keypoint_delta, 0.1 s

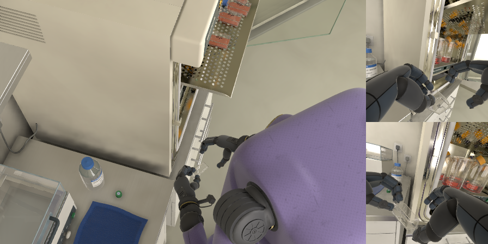R 140 1465 659, -46 85 -25, -72 -19 67, 58, tips 17 3 106, 26 77 107, 7 77 107. L 77 1469 595, 42 61 67, 73 20 -65, 9, tips 16 -28 105, 26 -52 106, 7 -52 106. Camera 2505, 2 88 48, 100 -3 0

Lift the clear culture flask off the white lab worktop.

R500500500503501497497499503t500500500i500500500m500500500 L500500500494498506507502495t499493498i500505498m500503499
